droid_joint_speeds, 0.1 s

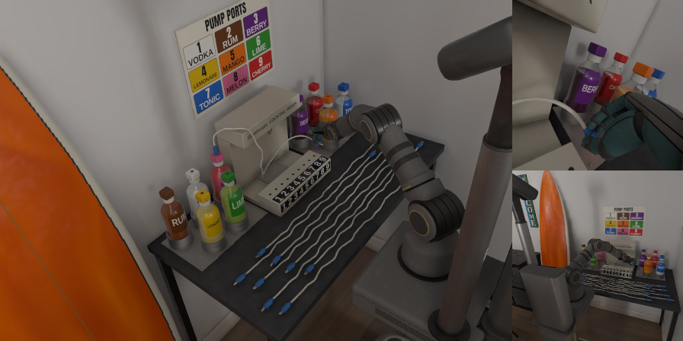R joints 23 52 -10 79 -6 -4 47, 629 -313 124, 47 6 -88, 49 -85 20, 8, tips 13 27 104, 20 46 105, 5 48 105. Torso joints 578. Base. Camera -172 797 1072, 56 -55 -62, -75 -65 -11

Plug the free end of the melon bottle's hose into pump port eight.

[0.41, -0.01, 0.58, 0.52, 0.03, -1.26, 0.65, 1.00, 0.000, 0.000, 0.000, 0.000, 0.000, 0.000, 0.000, 0.000, 0.000, 0.000, 0.000, 0.000, 0.00]
